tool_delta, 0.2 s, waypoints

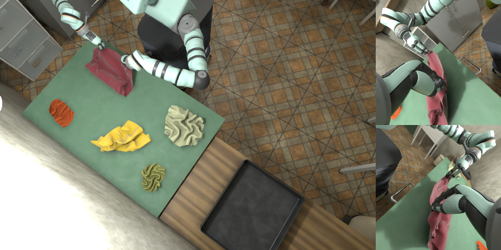R -468 1159 717, 2 100 -2, 78 -3 -63, 0, tips 16 41 104, 19 49 105, 4 34 103. L -311 1158 608, -3 100 1, 84 3 -54, 0, tips 8 -35 102, 17 -36 103, 4 -42 107. Base. Camera 1245, -1 97 25, 100 1 0

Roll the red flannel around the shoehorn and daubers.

R487501481500500500501t502531480i497478489m501493495 L487499481500500500500t508474486i497519488m501515491 B501500500
